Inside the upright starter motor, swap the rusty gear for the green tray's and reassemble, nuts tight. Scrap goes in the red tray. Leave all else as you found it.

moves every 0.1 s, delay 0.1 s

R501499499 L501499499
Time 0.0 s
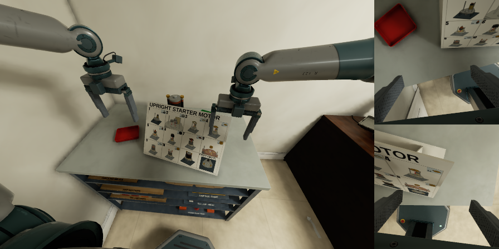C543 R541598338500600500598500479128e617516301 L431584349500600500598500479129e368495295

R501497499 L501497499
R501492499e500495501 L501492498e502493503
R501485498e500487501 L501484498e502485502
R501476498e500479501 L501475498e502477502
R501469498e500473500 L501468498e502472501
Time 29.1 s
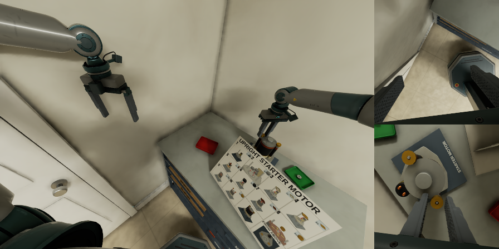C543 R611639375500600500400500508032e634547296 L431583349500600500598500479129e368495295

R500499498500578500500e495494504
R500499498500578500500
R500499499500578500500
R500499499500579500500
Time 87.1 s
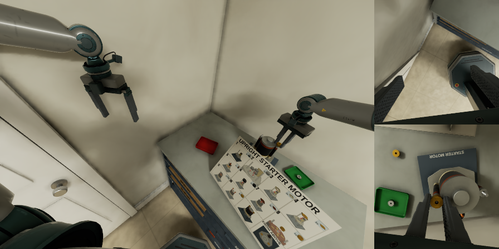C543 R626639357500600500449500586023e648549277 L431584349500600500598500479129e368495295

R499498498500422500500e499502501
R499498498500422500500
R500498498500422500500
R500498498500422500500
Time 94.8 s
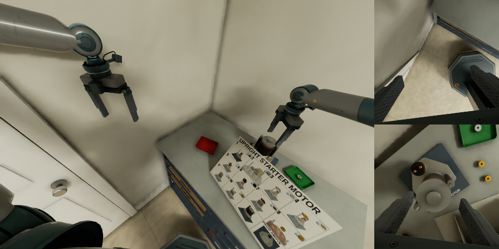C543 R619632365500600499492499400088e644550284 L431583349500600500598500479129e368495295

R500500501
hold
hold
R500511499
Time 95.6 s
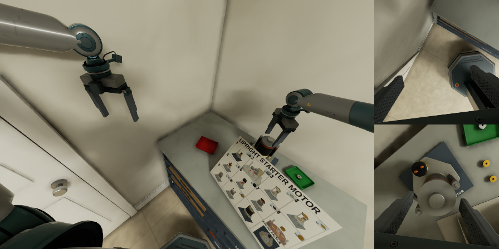C543 R619639366500600500492500400088e643553286 L431583349500600500598500479129e368495295

R499522499
R500514499
hold
hold
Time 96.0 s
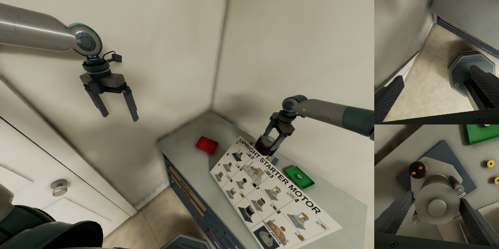C543 R619645366500600500492500400088e642556287 L431583349500600500598500479129e368495295

hold
R500500498500500500460
R500500499500500500460
R500500499500500500460
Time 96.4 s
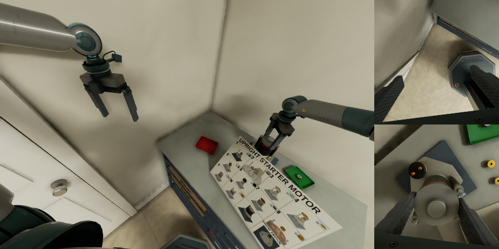C543 R619646366500600500492500400077e642556287 L431583349500600500598500479129e368495295

R499500499500500500490
R499500499500500500490
R500500499500500500490
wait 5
R500493499
R500484499
R499471499
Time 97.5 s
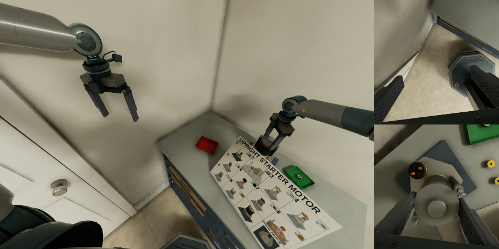C543 R619645366500600500492500400077e642556287 L431583349500600500598500479129e368494295

R498460499
R492455503
R483457508
R467469517
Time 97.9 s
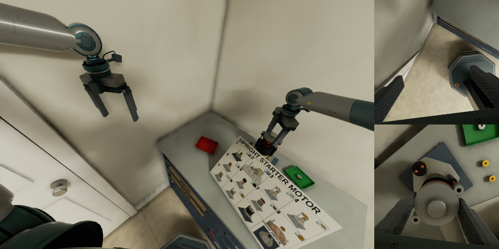C543 R618635366501600499492499400078e642552286 L431583349500600500598500479129e368494295

R453483524
R444494529e462497540
R439499529
R437504526
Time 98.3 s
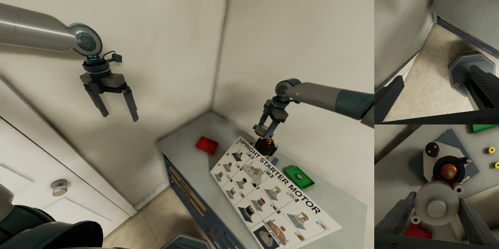C543 R604630374500600499492499400077e636549294 L431583349500600500598500479129e368494295

R436508522
R436515517
R437520513
R437525509
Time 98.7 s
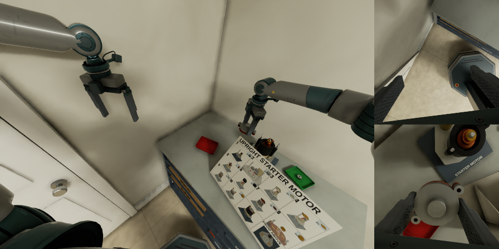C543 R585633381500600499492499400077e623550305 L431583349500600500598500479129e368495295

R437526506
R437526502
R437527499
R438527495e461517519
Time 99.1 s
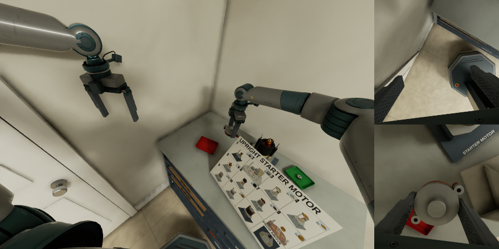C543 R565641383501600499492499400077e612555312 L431583349500600500598500479129e368494294

R438529491e461516517
R440529486
R441530482
R443532479
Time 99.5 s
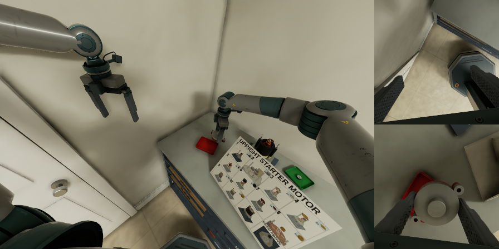C543 R546652381501600500492500400077e600560318 L431584349500600500598500479129e368495295

R444531477
R445531474
R446530471
R447530468
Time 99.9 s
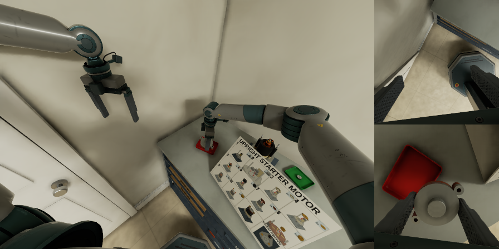C543 R529662375500600500492500400077e591566321 L431584349500600500598500479129e368495295

R449531467
R453535469
R461540473
R475542482
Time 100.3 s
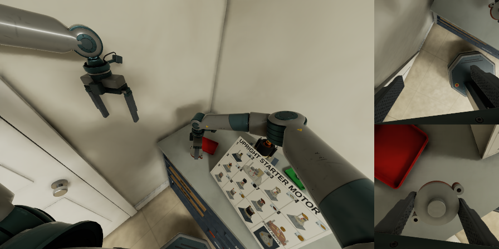C543 R513673365501600500492500400077e581573322 L431584349500600500598500479129e369495295

R487540489
R495528495
hold
hold
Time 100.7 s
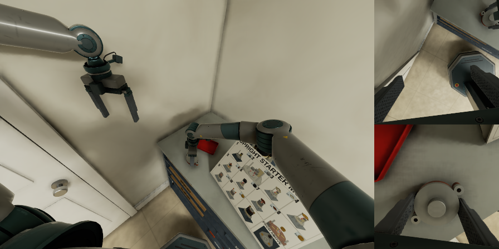C543 R508685362500600499492499400077e575582321 L431584349500600500598500479129e369495295

hold
hold
hold
hold
hold
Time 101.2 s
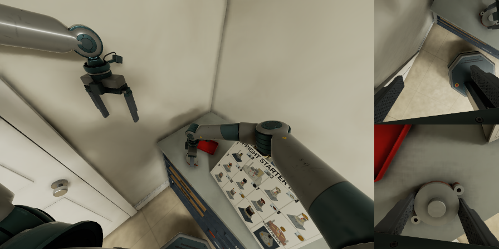C543 R508685362500600500492500400077e575583321 L431584349500600500598500479129e369495295

R502498499
R502498498
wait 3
R501503499
R501508499
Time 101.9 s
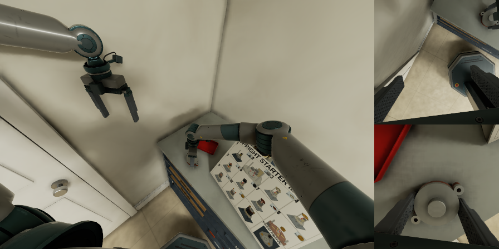C543 R508685362500600500492500400077e575583321 L431584349500600500598500479129e369495295

hold
R501505499500500500512
hold
hold
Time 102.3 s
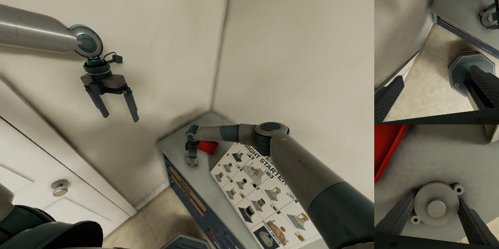C543 R508688362500600500492500400088e574584321 L431584349500600500598500479129e369495295

hold
hold
hold
R500487498
R501474498
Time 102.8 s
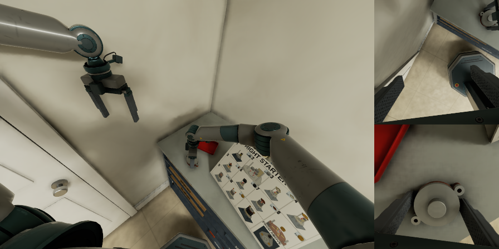C543 R508688362500600499492500400089e574585321 L431584349500600500598500479129e369495295

R501460499
R504453501
R515453508500501500500
R527457516500502500500
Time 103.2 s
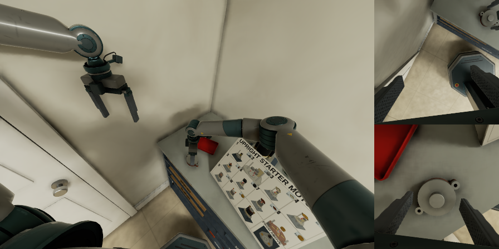C543 R509677362500600500492500400089e577579322 L431584349500600500598500479129e369495295

R541462524500503500500
R551465529500504500500
R556467530500504501500
R559467530500504500500
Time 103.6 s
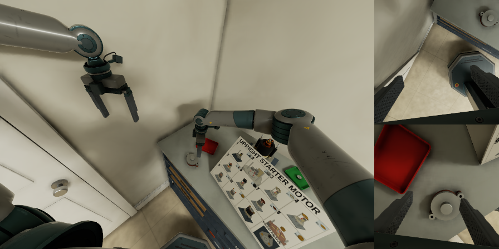C543 R521665370500600500489500401089e585571322 L431584349500600500598500479129e369495295

R561467527500504500500
R561466525500505500500e528479493
R562466521500504500500
R564467518500504500500
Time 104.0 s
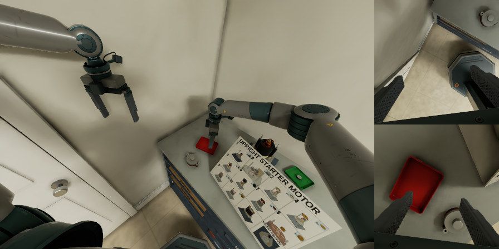C543 R539655379500600500484500401089e595564320 L431584349500600500598500479129e368495295

R566467513500504500500
R567468509500504500500
R568469503500504500500
R567470498500504500500
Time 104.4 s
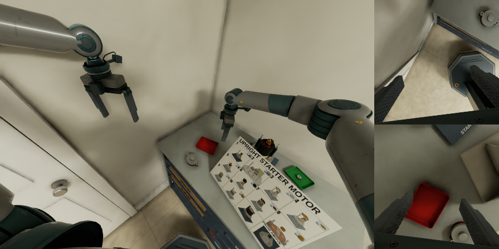C543 R559645383500600500480499402089e605558316 L431584349500600500598500479129e368495295

R568470495500504500500
R568471491500504499500
R568473487500505499500
R568477483500505499500
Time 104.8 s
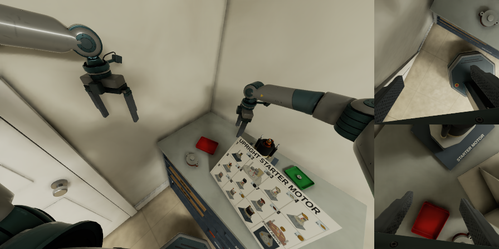C543 R579636382500600500476500403089e618553309 L431584349500600500598500479129e368495295

R568484477500505500500e538490470
R568491473500504500500
R567498469500504500500
R564502467500504500500
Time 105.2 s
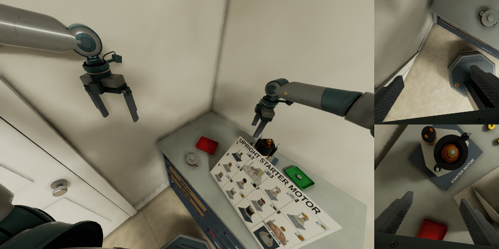C543 R600631376500600500471500404089e630549299 L431583349500600500598500479129e368495295

R555503470
R543504475500503500500
R526503483
hold
